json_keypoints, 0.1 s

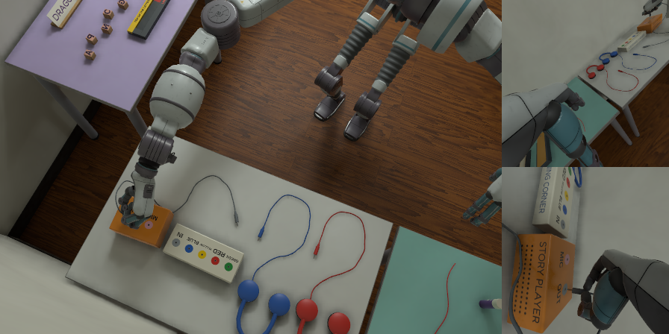R 1190 -253 886, 68 -44 -59, 57 82 5, 0, tips 25 43 133, 27 68 136, 9 56 78. L 532 554 1002, 0 0 -100, -100 0 0, 119, tips 21 13 152, 30 -130 154, 6 -130 154. Base. Camera 1168 222 2106, -26 -20 -94, -61 79 0
{"right": {"points": [1108.4, -200.7, 956.3, 1184.0, -261.7, 885.0, 1195.4, -245.3, 886.0], "thumb": [25.2, 43.1, 133.1], "index": [27.4, 67.6, 136.1], "middle": [8.7, 56.0, 78.4]}, "left": {"points": [531.6, 553.7, 1122.0, 462.0, 553.7, 1002.0, 601.0, 553.7, 1001.9], "thumb": [21.4, 13.5, 151.9], "index": [29.9, -129.6, 153.6], "middle": [5.8, -130.1, 154.5]}, "base": [0.0, 0.0, 0.000]}

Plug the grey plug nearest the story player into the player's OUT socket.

{"right": {"points": [1108.5, -200.3, 952.2, 1184.0, -261.5, 881.1, 1195.4, -245.1, 881.9], "thumb": [26.0, 48.5, 130.4], "index": [28.2, 63.5, 133.9], "middle": [8.7, 56.0, 78.3]}, "left": {"points": [531.5, 553.5, 1122.0, 462.0, 553.4, 1002.1, 601.0, 553.4, 1002.0]}, "base": [0.1, -0.1, 0.000]}
